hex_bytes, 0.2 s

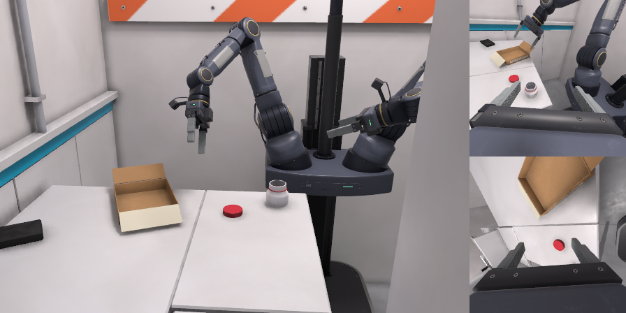R -115 406 1210, -2 78 -62, 22 61 76, 96. L 298 337 1156, -80 41 44, 47 -2 88, 110. Camera 584, 0 35 94, 100 0 0

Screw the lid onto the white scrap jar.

7807D292F6DE8534CD27974177B8FC8367717FA000
